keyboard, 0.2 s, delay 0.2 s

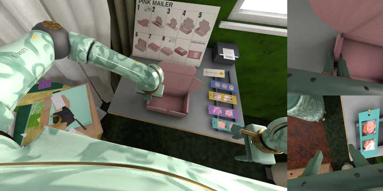R 365 521 68, 1 100 1, 22 -1 98, 66. L 31 539 306, 4 98 21, 97 1 -23, 9. Base. Camera 1377, 0 87 50, 100 0 0

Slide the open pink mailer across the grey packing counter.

R> s1 L> x8 B 24 0 0.0
